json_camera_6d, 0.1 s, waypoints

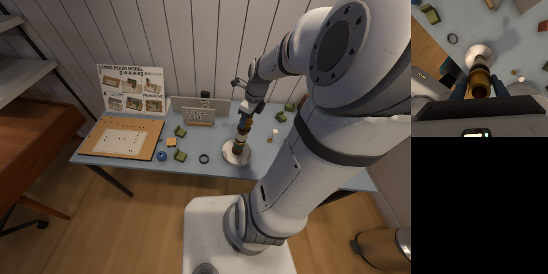R 171 -66 642, -1 60 80, 63 -62 47, 55. Base. Camera 752, 0 -60 -80
{"arm": {"position": [0.171, -0.066, 0.642], "rotation": [-0.780, -0.505, 0.369, 0.625, -0.624, 0.468], "gripper": 0.055}, "base": [0.000, 0.000, 0.000]}

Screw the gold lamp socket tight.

{"arm": {"position": [0.171, -0.066, 0.641], "rotation": [-0.776, -0.510, 0.371, 0.631, -0.624, 0.460], "gripper": 0.068}, "base": [0.000, 0.000, 0.000]}
